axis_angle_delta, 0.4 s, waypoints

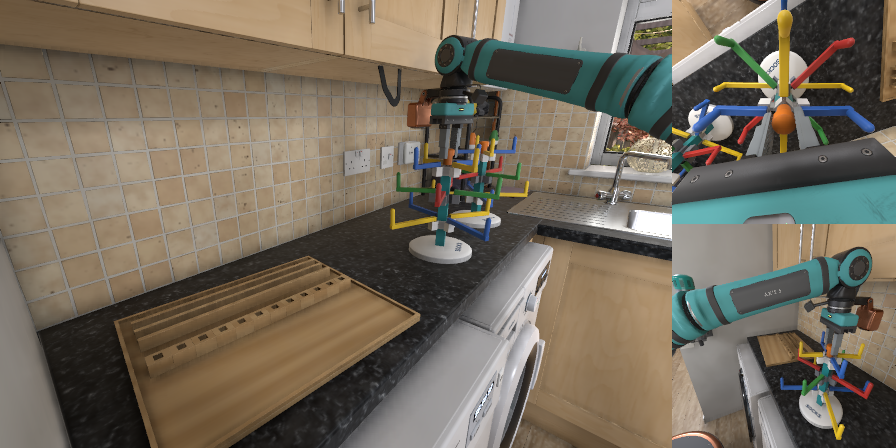R 742 60 273, 1 0 -100, -11 99 0, 28. Base. Camera 132 698 363, 85 -43 -31, -46 -89 -2

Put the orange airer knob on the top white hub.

position: -0.1 0.0 0.0; rotation: 0.00 0.00 -1.00 30.4; gripper: 0.0
base: 0.0 0.0 0.0
